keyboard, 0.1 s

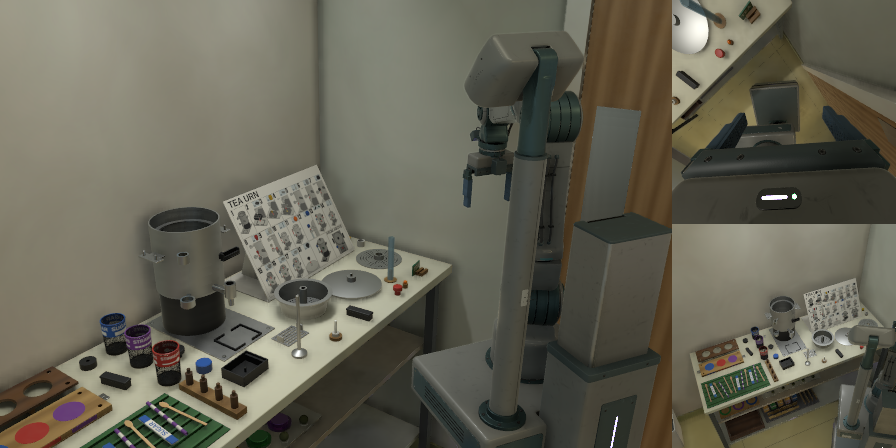R 381 555 1527, 0 100 1, 93 0 36, 110. Base. Camera 842, 0 38 93, 100 1 0

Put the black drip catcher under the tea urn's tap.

> a21 f3 s10 q1 x8
